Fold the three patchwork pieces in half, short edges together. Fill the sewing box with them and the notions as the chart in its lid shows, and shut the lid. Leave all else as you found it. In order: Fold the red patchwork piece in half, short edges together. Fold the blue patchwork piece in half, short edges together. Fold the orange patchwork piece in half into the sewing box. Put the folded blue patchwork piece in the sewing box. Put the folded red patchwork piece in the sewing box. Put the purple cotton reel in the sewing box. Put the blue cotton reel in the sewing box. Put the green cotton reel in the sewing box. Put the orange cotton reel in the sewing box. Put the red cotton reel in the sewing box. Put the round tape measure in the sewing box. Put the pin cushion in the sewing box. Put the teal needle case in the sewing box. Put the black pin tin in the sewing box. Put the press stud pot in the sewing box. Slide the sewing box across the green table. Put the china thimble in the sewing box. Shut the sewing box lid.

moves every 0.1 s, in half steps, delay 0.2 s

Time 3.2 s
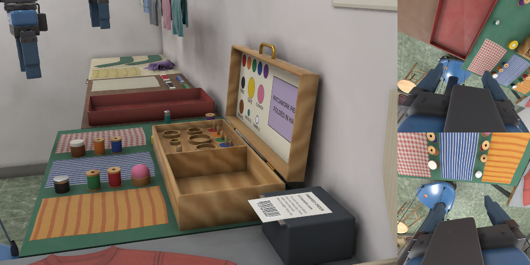C518 R409541490500600500545500411094e337507514 L424527607500600500545500411094e345481610

hold
B501497499
B504490495
B507479489
B510469484
B513459480
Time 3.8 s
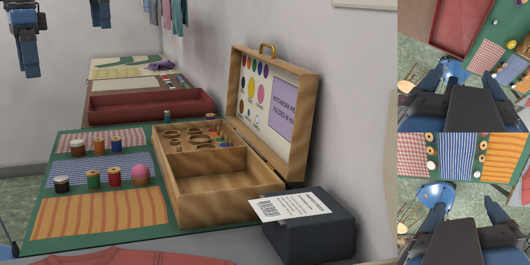C518 R410540486500600499544499410094e339507510 L427526603501600499544499410094e350481606

B516452476
B518445473
B519441471
B519438470
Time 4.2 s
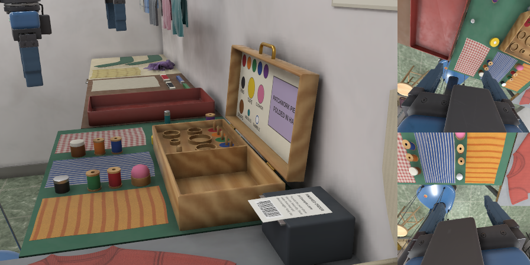C518 R421541461500600500537500407094e351507491 L447527576500600500537500407094e368481586

B519438469
L498498498 B519439469
B519441470
B517445473
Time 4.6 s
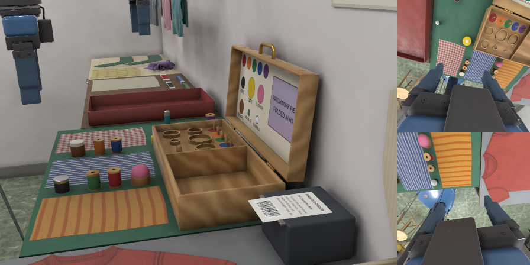C518 R431541428500600500528500404094e364507464 L467527540500600500528500404094e390481557

B515452476
B513460480
B511468484
B508478489
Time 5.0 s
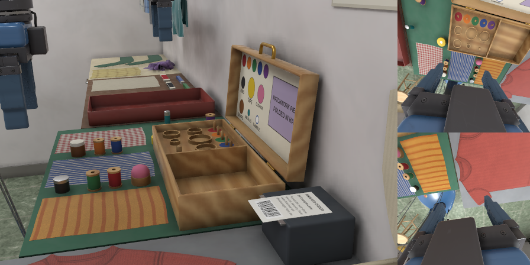C518 R437541400500600500521501402094e373507442 L482527509500600501521501402094e406481533

B504489494
hold
hold
hold
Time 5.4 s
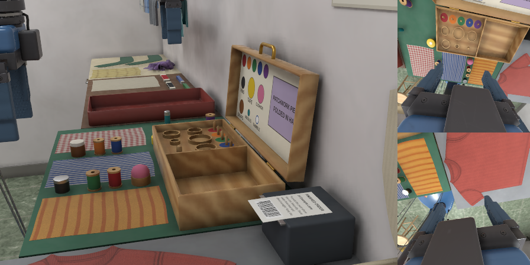C518 R438541392500600500519500402094e375507436 L485527500500600501519501402094e410481526

hold
hold
hold
R502504498 L502504498
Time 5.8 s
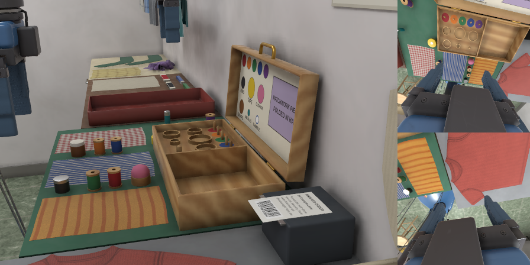C518 R438541394500600500519500402094e375507436 L485526502500600500519500402094e410481526

R498512502e500514500 L498512502e500514500
R496526503e500530500 L497526505e500530500
R498538502e500540500 L498540502e500540500
R500550500e498542500 L500550500e500542500
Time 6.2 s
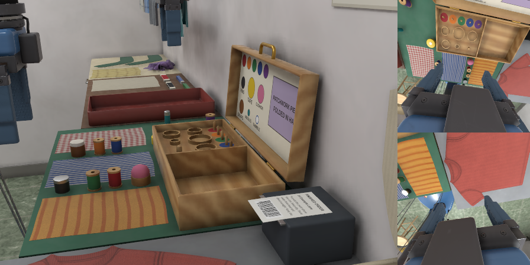C518 R438544393500600500519500402094e375510436 L485530501500600500519500402094e410484526

R502550500e498542502 L502548498e500542500
R502546498e500542500 L502546498e500542500
R500540498e500542500 L500540500e500542500
R498540500e500542500 L498540500e500542500
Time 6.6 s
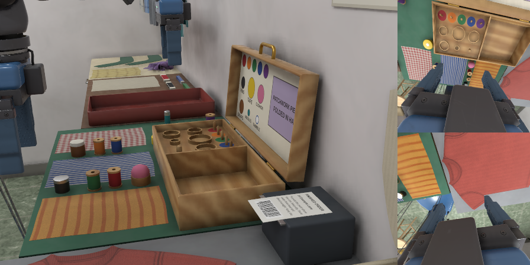C518 R438555393500600500519500402094e375519436 L485541501500600500519500402094e410494526

R498540502e500542500 L498540502e500542500
R500540502e500542500 L498540500e500542500
R500540500e500540500 L500540500e500542500
R500538500e500540500 L500540500e500540500
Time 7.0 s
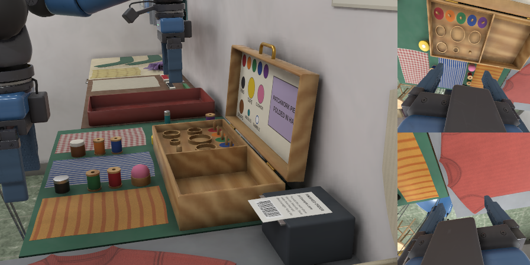C518 R438564393500600500519500402094e375528436 L485550502500600500519500402094e410503526

R500530500e502540498 L500530500e502538500
R500516500e504530497 L500516500e502528500
hold
hold
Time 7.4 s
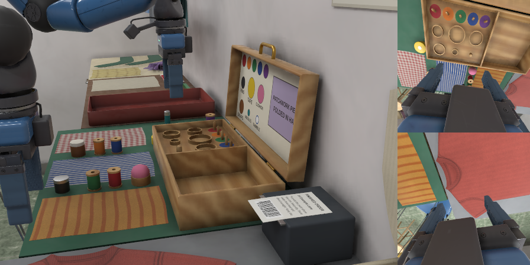C518 R438571393500600500519500402094e375536436 L485556501500600500519500402094e410511526

hold
hold
hold
R497504541500488500496 L483508521500512500496
R496506584500476500493 L466514540500524500493
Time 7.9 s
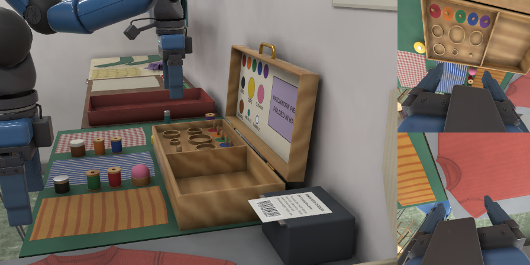C518 R438571393500600500519500402094e375537436 L485556502500600500519500402094e410511526

R494504600500470500500 L458516550500530500500
R492504601500470500500 L458514552500530500494
R494506598502470500500 L460516549500528500500
R496508598502470500492 L461516547500528500496
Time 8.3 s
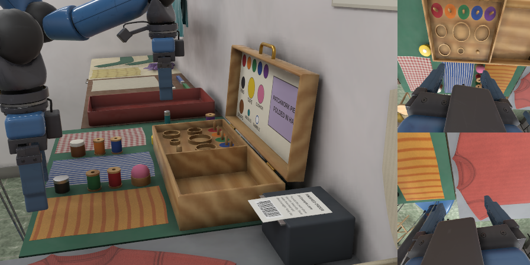C518 R437572410500600499536500407088e366537441 L478559510500600500501500400083e401519532

R496508596502470500500 L461516547500530502500
R496506598502472500496 L461516547500530502496
R496504600502472500500 L461516547500528500500
R494506600502470500497 L460516549502528500497
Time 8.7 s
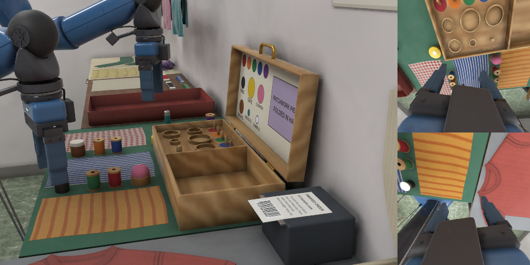C518 R436573432499600499556500417075e359536441 L469563521500600500478500402075e392525537

R494506598502470500500 L460516549502528500500
R496506598502470500496 L461514547500528500496
R496506598502470500500 L461516547500530502500
R496506598502472500496 L461516547500530502496
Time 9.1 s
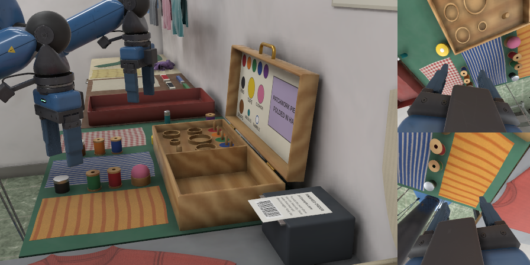C518 R435575453500600499573500432068e360536437 L460566531501600500458500409068e383530542

R496506600502472500500 L461516547500528500500
R496506600502470500497 L461516547500528500497
R496504600502470500500 L461516547502528500500
R496504600502470500496 L460514549502530500496
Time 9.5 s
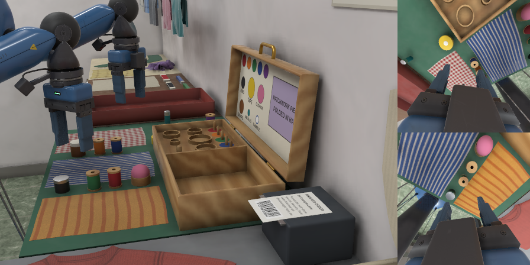C518 R434576475500600499586500449061e367537438 L452570542500600499439500421061e374533545

R496506600502470500500 L460514549500530500500
R496506600502472500496 L461516547500528500496
R496504600502472502500 L461516547500528500500
R496504600502470502496 L461516547500528500496
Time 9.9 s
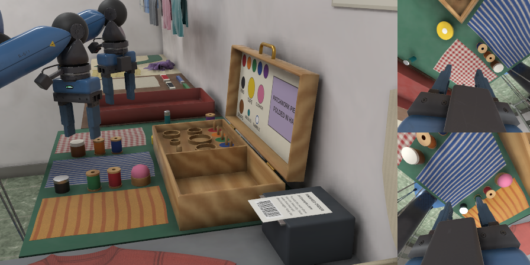C518 R432578496500600499595499470053e376536446 L443573552500600500422500437053e365535547

R496506600502470500500 L461514547502528500500
R494506600502470500497 L459516547502530502497
R494504598500470500500 L461516547500530502500
R496504598502470500496 L462514549500528500496
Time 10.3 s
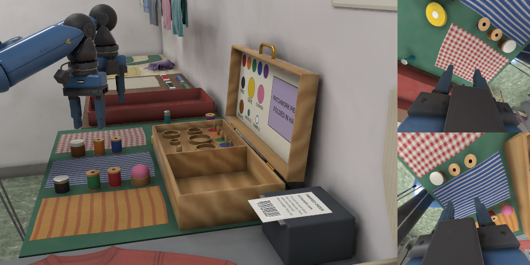C518 R431579518500600499600500492046e384534458 L434576563500600500410500455046e357536547

R496504598502472500500 L462514549502528500500
R495504592502474500500 L463514543502528500500
R497502557502484500500 L476510526500518500500
hold
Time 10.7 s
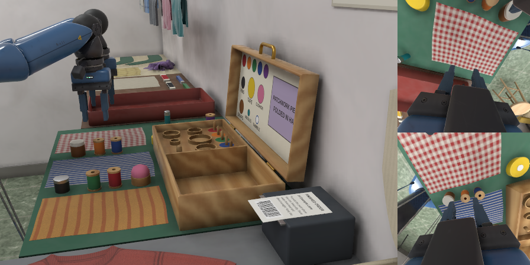C518 R430580540500600499599500514042e389528474 L426580573500600500403500476042e351537547

hold
hold
R500498500500500500500
hold
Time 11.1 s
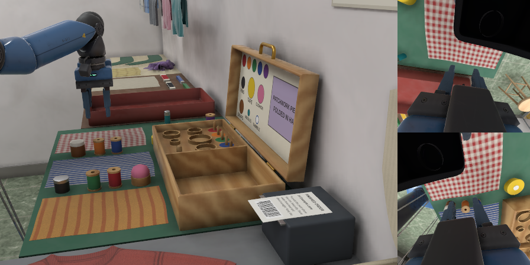C518 R430581544500600500598500518042e390527475 L424581576500600500402500482042e351537546

R500522502 L500522502
R500562500 L500562502
R498588500 L500586500
R498590502 L500588500
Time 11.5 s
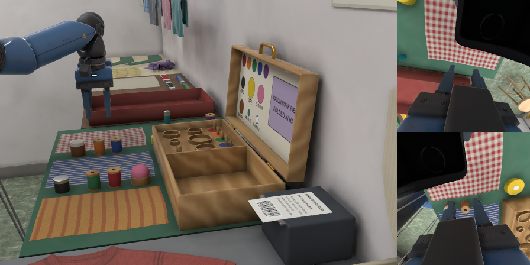C518 R430584545500600500598500519042e390527475 L424584576500600500402500481042e350537546

R500570502 L498570500
R500540500 L498542500
R500518500 L500518500
R500508500 L500508500
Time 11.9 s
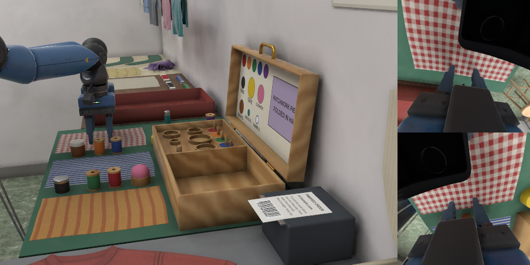C518 R430602545500600499598500519042e391526477 L424601576500600500402500481042e350537546

hold
L500506500
hold
hold
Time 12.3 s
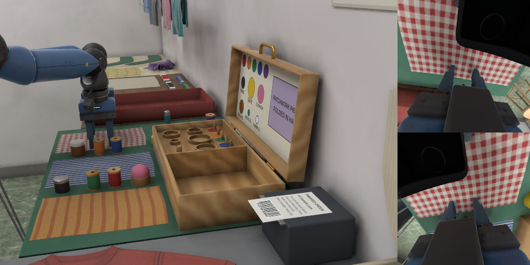C518 R430603545500600500598500519042e391526477 L424603576500600500402500481042e350537546

R498504500500500500494 L500504500500500500494
R500504500500500500490 L500504500500500500490
hold
hold
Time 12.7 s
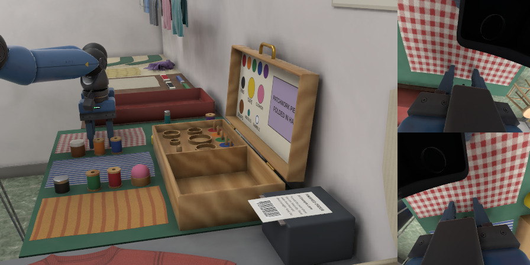C518 R430603545500600500598500519042e391526477 L424603576500600500402500481035e350537546

hold
hold
R500504498
R500504498500500500493 L500504500500500500494
hold
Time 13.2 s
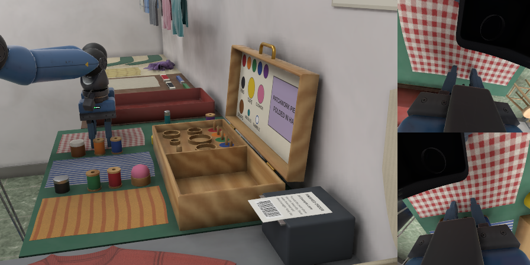C518 R430603545500600500598500519033e391526477 L424603576500600500402500481033e350537546

L500504500500500500493
L500504500500500500504
hold
hold
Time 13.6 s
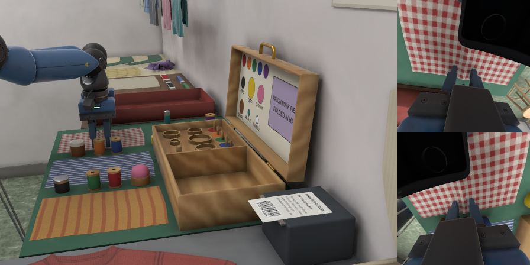C518 R430603545500600500598500519026e391526477 L424603576500600500402500481028e350537546

R500504500500500500495 L500504500500500500495
hold
hold
hold
hold
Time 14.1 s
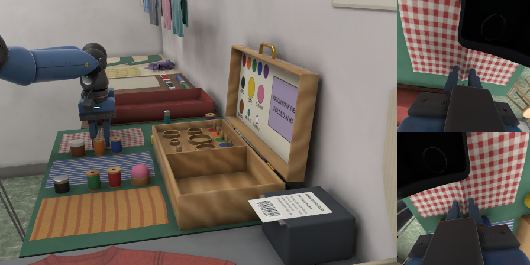C518 R430603545500600500598500519022e391526477 L424603576500600500402500481027e350537546

hold
R502504500500500500494 L500504500500500500494
hold
R502504500500500500494 L500504500500500500494
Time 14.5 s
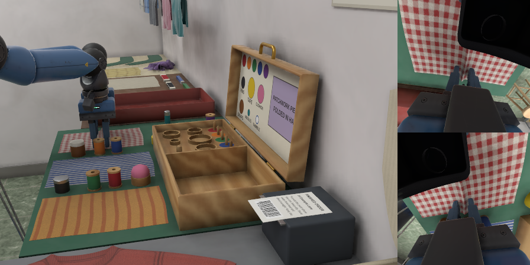C518 R430603545500600500598500519017e391526477 L424603576500600500402500481017e350537546

hold
R500504500500500500496 L500504500500500500496
hold
R500504498498500500495 L502504500500500500495
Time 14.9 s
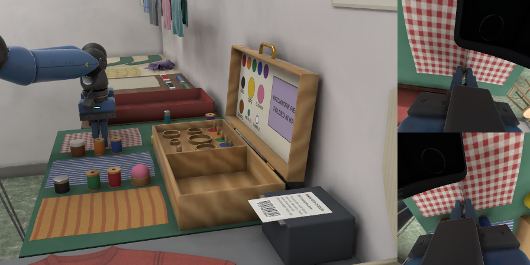C518 R430603545500600500598500519007e391526477 L424603576500600500402500481007e350537546

hold
hold
hold
hold
hold
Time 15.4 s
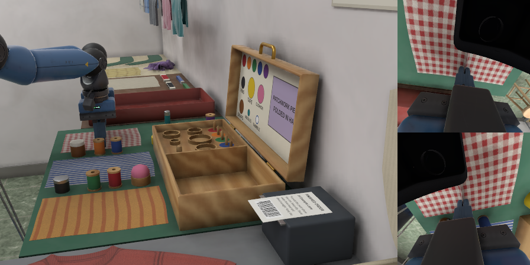C518 R430603545500600500598500519002e391526477 L424603576500600500402500481002e350537546

R502478500 L502478502
R504452499500500500500 L504452501
R508438501 L508438501
R514440502500500498500 L514438502500500498500
R529440505501500494500 L527438506501500494500
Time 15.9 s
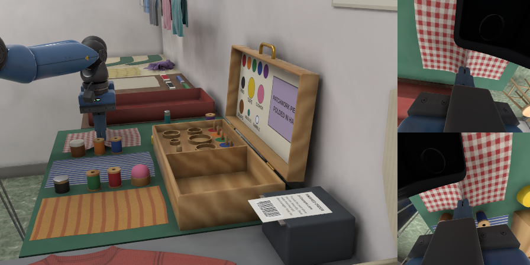C518 R431594545500600500598500519002e391527476 L425594576501600500402501481002e350537546

R542442507502500488500 L542442509502500489500
R550450510502500488500 L552450510502500488500
R555458511502500489500 L554460509502500489500
R559466511500500490500 L557466511502500489500
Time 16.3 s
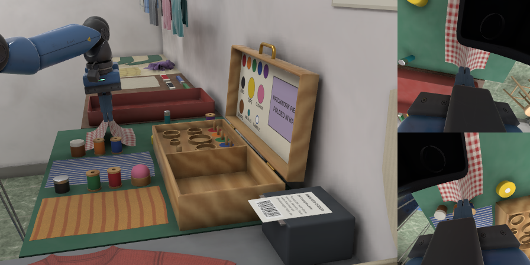C518 R439582546507600502598492519002e393525477 L433582578508600501402508481002e355537548

R559472511500500490500 L559470513502500489500
R563478512502500489500 L563478512500500490500
R563484512503500491500 L561484512501500492500
R540490508501500494500 L540492508
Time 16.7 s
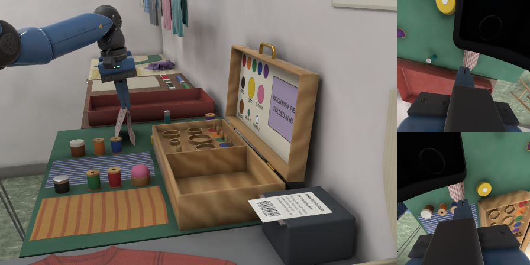C518 R452575549515599503597485518002e398521482 L446575580515599503403515482002e365535551

hold
hold
hold
hold
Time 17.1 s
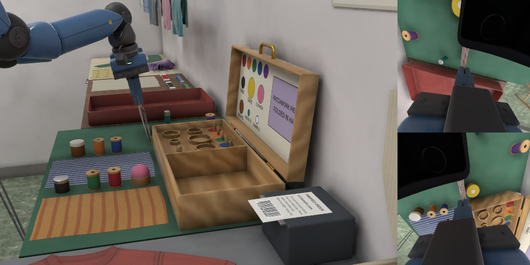C518 R458574550517598503597483518002e401519483 L452574581517599503403517482002e369534553

hold
L498500502
R498500500
R498500500
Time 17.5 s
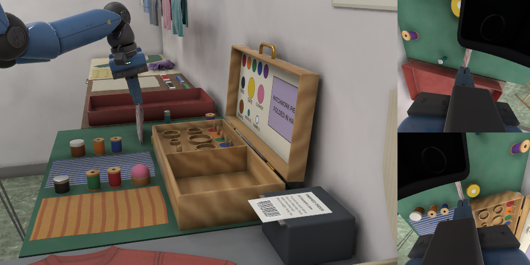C518 R457574550517598503597482518002e401520483 L451574581517599503403517482002e368535553

hold
hold
hold
hold
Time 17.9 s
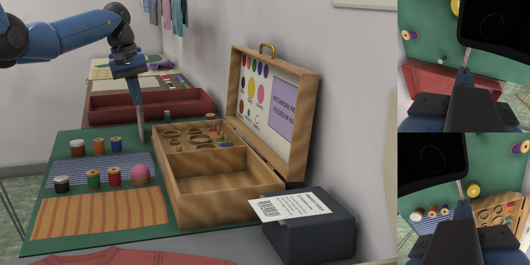C518 R457574550517598503597482518002e401520483 L451574581517599503403517482002e368535553

hold
hold
hold
hold
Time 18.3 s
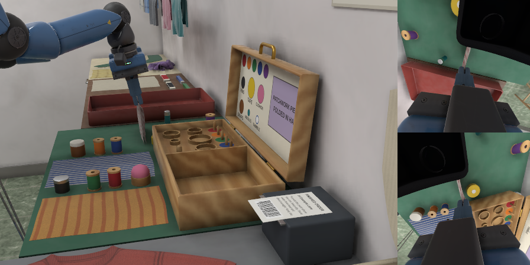C518 R457574550517598503597483518002e401520483 L451574581517599503403517482002e368535553

hold
hold
hold
hold
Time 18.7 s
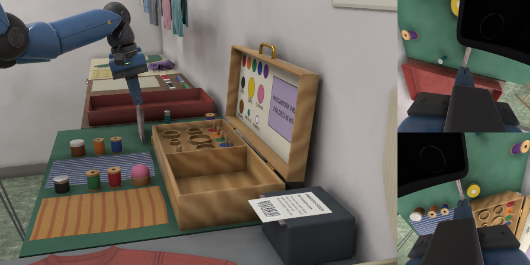C518 R457574550517598503597483518002e401520483 L451574581517599503403517482002e368535553

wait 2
R489508498500500498500 L489508498501500496500
R479516495501500496500 L479518495
R473522494501500494500 L473522494501500494500
R471526495501500494500 L473526494501500494500
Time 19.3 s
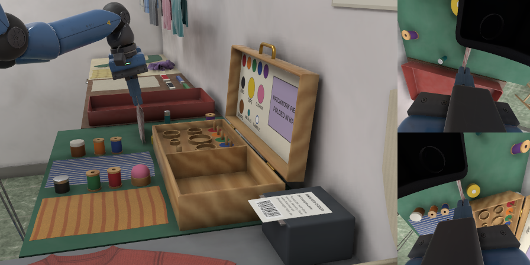C518 R456576550518598503597482518002e399521482 L450576581518598503403519482002e365535552

R470532493501500494500 L471532495501500494500
R470538493501500494500 L468536493501500494500
R469540495501500494500 L466540493503500493500
R466540493501500494500 L467540495503500493500
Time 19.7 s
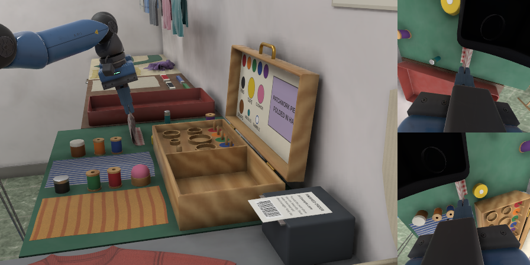C518 R449582549523597504596477518002e393525478 L444582580523597504404523482002e355537548

R464540494503500493500 L466540493501500492500
R466540493503500491500 L466540493501498492500
R466536493 L466536493501500494500
R468532493501500496500 L466532493501500496500
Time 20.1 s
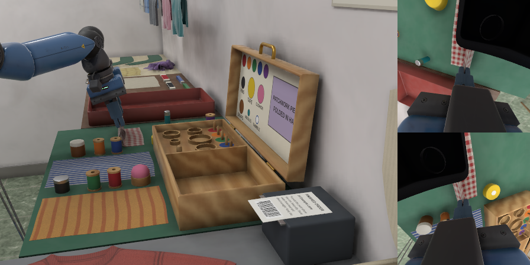C518 R442591547528596505594472518002e387528474 L436591578528596505406528482002e345537544

R471528495501500496500 L471528495501500496500
R471524495 L473524494501500496500
R473518494500498498500 L473518494
R477514494 L475514496
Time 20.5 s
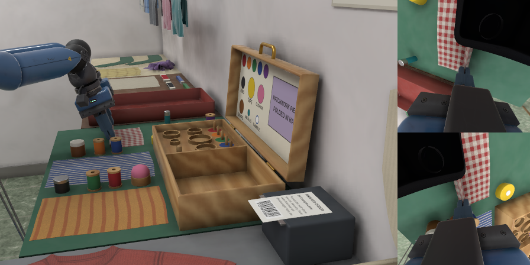C518 R435598546531595506593468517002e383530470 L429598577531595506407532482002e337536540

R485508496 L486508498
L496502499
hold
L500500500
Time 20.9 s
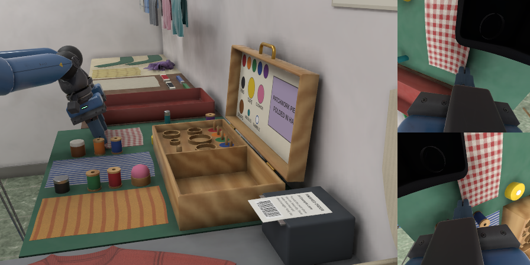C518 R431600545532595506593468518002e382531469 L425600576532595506407533482002e335535539

R500500500
hold
R500500500500502498517 L500500500500500500517
R500498500 L498500500
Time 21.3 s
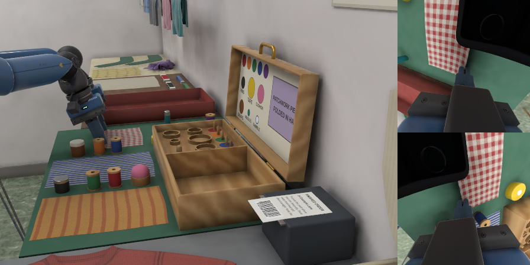C518 R431601545531595506593468518002e382531469 L425601576532595506407532482002e335535539

R498498500500500500500 L498498500
hold
hold
hold
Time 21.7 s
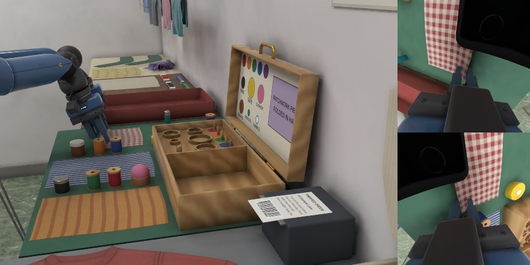C518 R431600545532595506593467518019e382531469 L425600576532595506407532482019e334535539

R500498500500500500515 L500500500500500500515
L500498500
R500496500500500500509 L500496500500500500509
R500494498 L500494500
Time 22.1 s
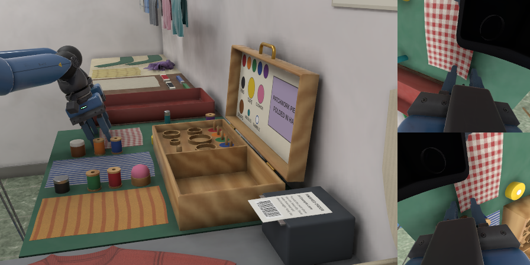C518 R431600545532595506593467518034e382531469 L425600576532595506407532482034e334535539

R500492498500500502500 L500490500
R498486500499500506500 L498486498499500504500
R498474500498500512500 L498476498498500512500
R496462499497500521500 L498462500497500521500
